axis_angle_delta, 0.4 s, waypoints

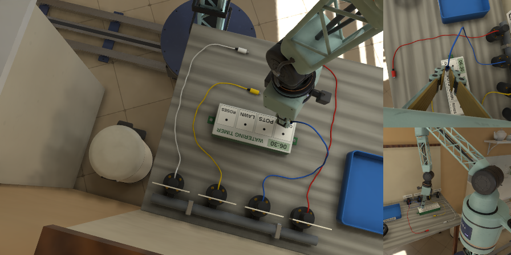R 316 -503 114, 23 -7 -97, -32 -95 0, 13. Base. Camera 114 -778 1036, -5 19 -98, 97 25 0

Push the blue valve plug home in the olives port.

position: -0.2 -2.0 -1.3; rotation: -0.35 -0.88 -0.32 16.9; gripper: 0.0
base: 0.0 0.0 0.0
